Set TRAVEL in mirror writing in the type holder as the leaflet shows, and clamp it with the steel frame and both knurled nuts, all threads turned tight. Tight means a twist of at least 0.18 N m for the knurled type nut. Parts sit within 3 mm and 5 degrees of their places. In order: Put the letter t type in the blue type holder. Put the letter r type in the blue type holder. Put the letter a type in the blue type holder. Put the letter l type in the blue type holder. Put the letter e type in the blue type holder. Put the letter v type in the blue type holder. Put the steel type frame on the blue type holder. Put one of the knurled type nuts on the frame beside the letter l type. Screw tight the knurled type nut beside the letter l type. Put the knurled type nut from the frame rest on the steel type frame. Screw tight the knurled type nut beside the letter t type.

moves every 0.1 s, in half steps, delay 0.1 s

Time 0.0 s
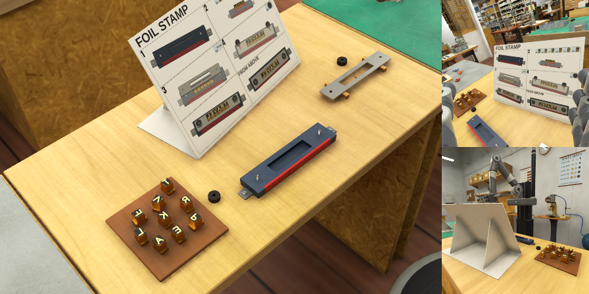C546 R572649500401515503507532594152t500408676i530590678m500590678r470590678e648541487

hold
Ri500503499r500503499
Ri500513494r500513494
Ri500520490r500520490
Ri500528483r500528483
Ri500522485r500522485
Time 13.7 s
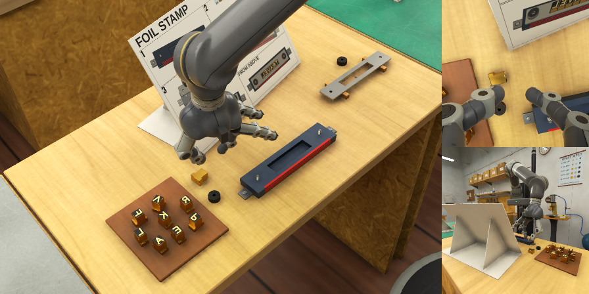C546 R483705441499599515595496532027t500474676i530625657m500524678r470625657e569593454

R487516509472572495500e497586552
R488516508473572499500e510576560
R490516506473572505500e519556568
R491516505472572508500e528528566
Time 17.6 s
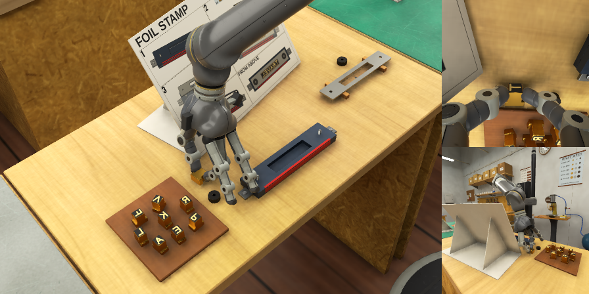C546 R478718443485596477572495431015t500480675i530616665m500518677r470609668e577611479

R512476505507500496500i500492505r500492504
R524474506512500490500i500492505r500492504
R538478507518500482500i500492505r500493504
R549482511523502478500i500492505
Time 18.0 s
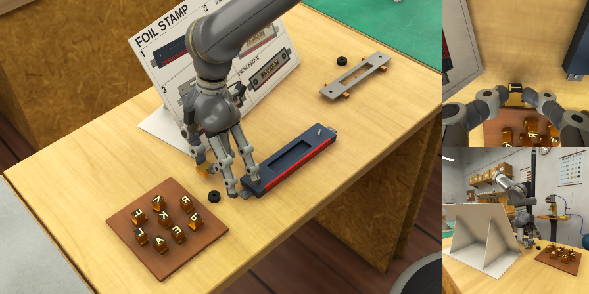C546 R484713444492599486572496430015t500480675i530606671m500518677r470600673e576604476

R554486514526504475500r500495503
R559490513526502472500
R559492513526502472500
R557492514528502471500
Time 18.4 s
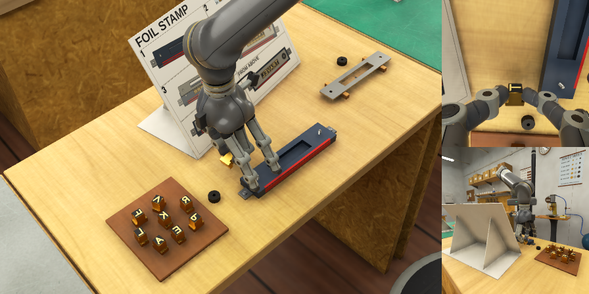C546 R497711448511599505569496428015t500480675i530600675m500518677r470595676e574597469

R557492514528502471500e483506465
R559494513526504469500e484520472
R557494514526504469500e483518465
R557494514528502471500
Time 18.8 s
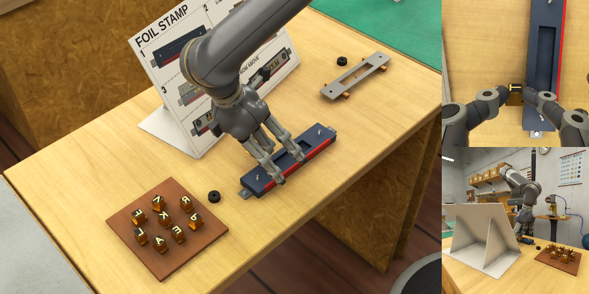C546 R510709451532592523567496426015t500480675i530600675m500518677r470595676e571598462

R559494513528502471500
R560496515526502469500e487528472
R557498514525502471500e485534473
R553504515525504474500e488530471
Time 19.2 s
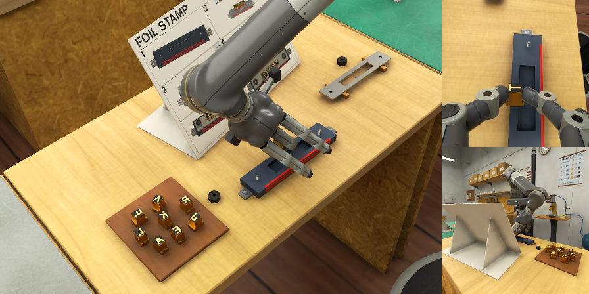C546 R523708455550577539565497424015t500480675i530600675m500518677r470595676e568602455

R546508511520502477500e489536481
R535512507516502481500e492542491
R521512506511502488500e495538497
R508508503e497522500
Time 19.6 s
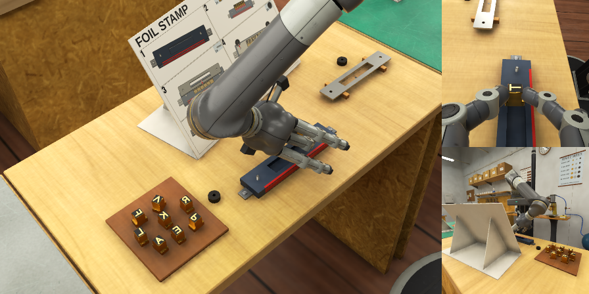C546 R531710457559565547564498423015t500480675i530600675m500518677r470595676e566609453

R504504502
R503500500
hold
hold
R502500499
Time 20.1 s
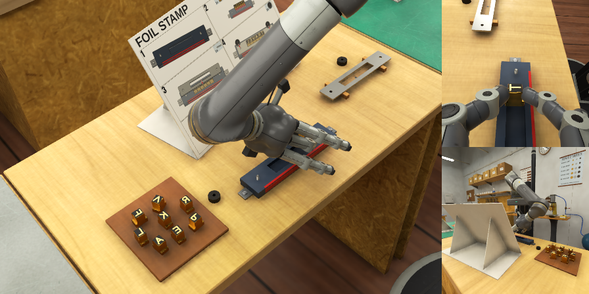C546 R531710457560565547564497423015t500480675i530600675m500518677r470595676e566610453

R503502497498502504500
R503502497
R503500500498502504500
R502502499
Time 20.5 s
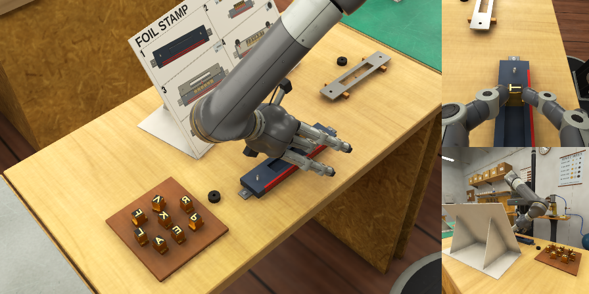C546 R532711456559567546563498422015t500480675i530600675m500518677r470595676e567609455

hold
hold
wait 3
R500502500
R500504500
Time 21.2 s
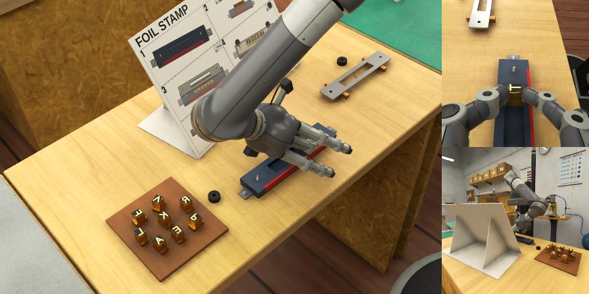C546 R531711456559567546563498422015t500480675i530600675m500518677r470595676e567609455

R501506502
R501508502502500499500
R501508502
R500508500502500499500
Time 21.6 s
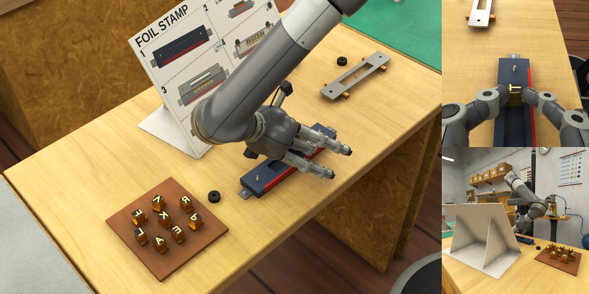C546 R532713456559566546562498422015t500480675i530600675m500518677r470595676e566610454

R500504500502500499500
R500502500502500499500
hold
hold
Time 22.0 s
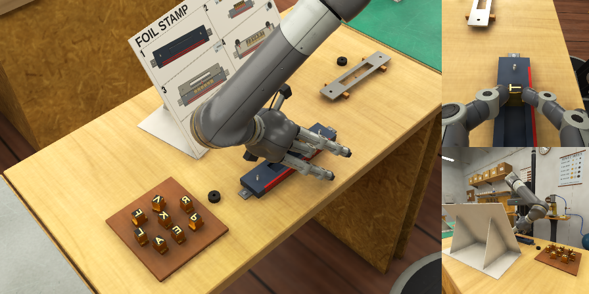C546 R532714457560565547562499422015t500480675i530600675m500518677r470595676e566612453

hold
R499500498t500506498m500491497
R496500495t500501500m500499500
R495500494498500501500t500498500m500501500
R496496495495500504500t500497500m500502500
R497490497
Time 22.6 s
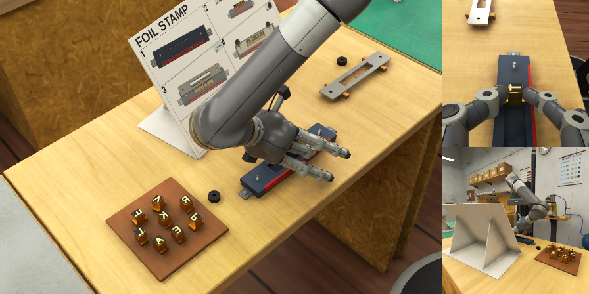C546 R531714456559566546562498422018t500478675i530600675m500520678r470595676e566611453

R499484498498496501500m500501500
R493478495498488501500
R487476490497478503500t500499500i500512493m500502500r500514492e506478510
R480480483494464505500t500498500i500518488m500503500r500517491
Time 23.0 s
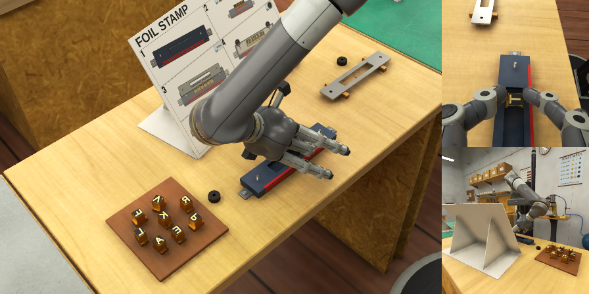C546 R529710455555568549568498426021t500477675i530600675m500520678r470595676e567607454

R473486478492450507500i500517488r500517490
R468492472490440506500i500510492r500515490
R464498470488436505500i500509493r500513490e511490528
R464498473490434503500i500509492r500510492e511500535
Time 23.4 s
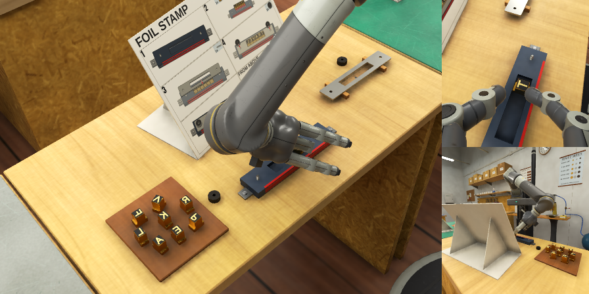C546 R522707450530574561591497459025t500475675i530615665m500523678r470616664e568603458

R464500473491432502500i500509492r500506495e513502536
R462500472493432501500i500505496e513506536
R464500473494432500500i500505496e515512542
R464502476494432500500i500504496e519518550
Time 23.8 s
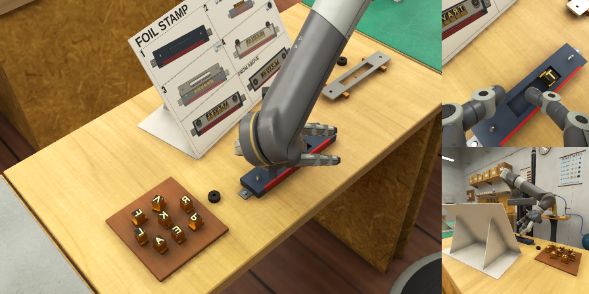C546 R513707443497578563600496509025t500475675i530622659m500523678r470625657e571604466

R462502477496432501500i500502498e521522553
R462502477498432501500i500502498e523522551
R462502477500430500500e528528558
R461502478500430500500t500500501
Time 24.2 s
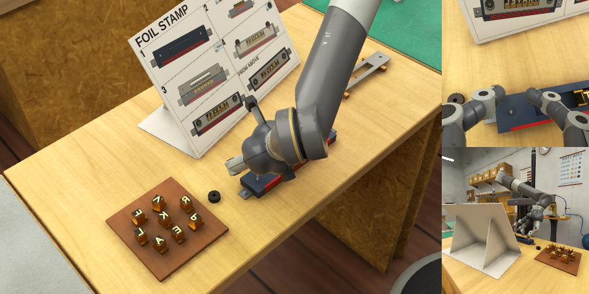C546 R503708438467579552581496558025t500475675i530622659m500523678r470625657e576609477

R462502480500432503500i500503497
R462502480500432506500e538522557
R461504478501432507500e542524559
R460504481499432508500e545524559
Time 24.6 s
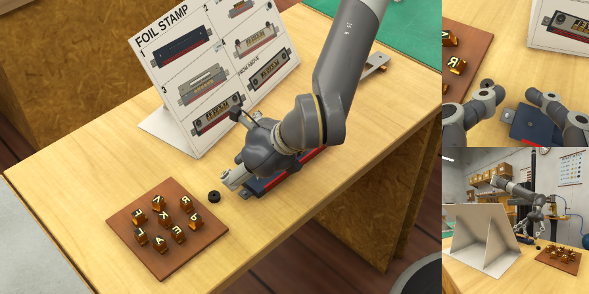C546 R494708432444577529542496591026t500475676i530622659m500523678r470625657e583614488

R459502483498432510500i500504496e546516553
R460504484499434511500e539510546
R461506486496436511500e531508534
R463502487493440511500e522498523
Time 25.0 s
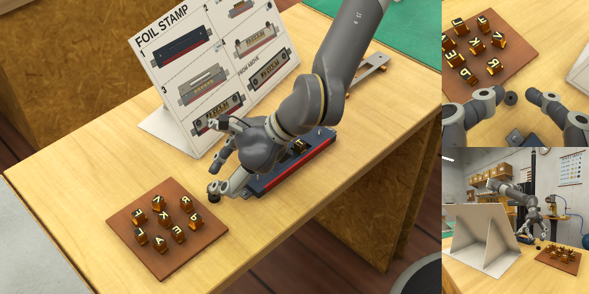C546 R484708427432573498493495600025t500475676i530622659m500523678r470625657e590615496

R468508490493446511500
R468504490493450511500e499486498
R471504491492456509500e484472482
R472504492492462509500e470454462
